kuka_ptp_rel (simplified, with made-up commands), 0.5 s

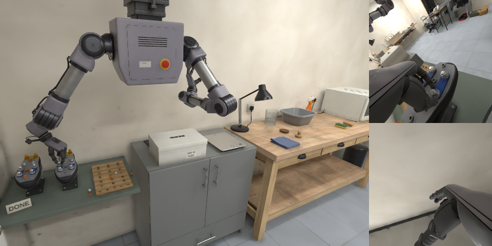R joints -47 18 139 42 64 -153, 237 -423 664, 2 -73 68, 82 40 41, 96, tips 15 -12 123, 26 105 124, 5 106 125, -16 106 122, -40 102 103. L joints -8 36 81 66 -97 -126, 247 440 190, 0 1 -100, 48 88 1, 8, tips 14 -30 124, 22 -62 125, 5 -45 62, -12 -42 56, -28 -40 51. Torso joints 755. Base. Camera -971 302 813, 83 -43 -34, -45 -89 3

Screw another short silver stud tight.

L: PTP_REL {A1 -20.10, A2 10.81, A3 11.03, A4 18.66, A5 46.27, A6 42.98}
L: GRIP(10.4)
L: SET_thumb({thumb_x 0.7, thumb_y 2.3, thumb_z 0.0})
L: SET_index({index_x 0.2, index_y -1.2, index_z 0.7})
L: SET_middle({middle_x 0.0, middle_y 0.8, middle_z 8.6})
L: SET_ring({ring_x 0.2, ring_y 2.3, ring_z 7.2})
L: SET_little({little_x 0.8, little_y 1.6, little_z 7.3})
